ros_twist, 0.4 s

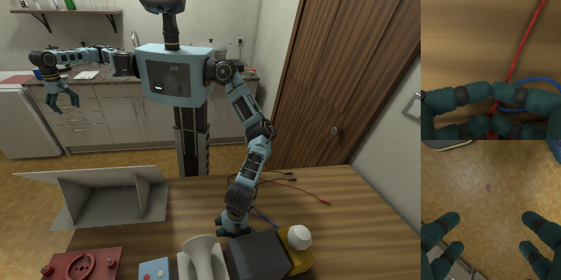R 232 -502 261, 1 -1 -100, 98 -22 1, 64, tips 19 -40 131, 19 40 131, -19 40 131, -19 -39 131. L 473 375 33, -6 -3 -100, -39 92 0, 0, tips 19 7 108, 19 -7 108, -19 -7 108, -19 7 109. Base. Camera 815 388 697, -76 -22 -61, -29 96 2

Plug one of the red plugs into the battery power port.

right_twist: {linear: {x: -0.001, y: 0.000, z: 0.000}, angular: {x: 0.00, y: 0.00, z: 0.00}}
right_gripper: {position: 0.064}
right_thumb: {thumb_x: 0.000, thumb_y: 0.000, thumb_z: 0.000}
right_index: {index_x: 0.000, index_y: 0.000, index_z: 0.000}
right_middle: {middle_x: 0.000, middle_y: 0.000, middle_z: 0.000}
right_ring: {ring_x: 0.000, ring_y: 0.000, ring_z: 0.000}
left_twist: {linear: {x: 0.009, y: 0.006, z: -0.003}, angular: {x: 0.00, y: 0.00, z: 0.00}}
left_gripper: {position: 0.000}
left_thumb: {thumb_x: 0.000, thumb_y: 0.000, thumb_z: 0.000}
left_index: {index_x: 0.000, index_y: 0.000, index_z: 0.000}
left_middle: {middle_x: 0.000, middle_y: 0.000, middle_z: 0.000}
left_ring: {ring_x: 0.000, ring_y: 0.000, ring_z: 0.000}
cmd_vel: {linear: {x: 0.000, y: 0.000}, angular: {z: 0.000}}
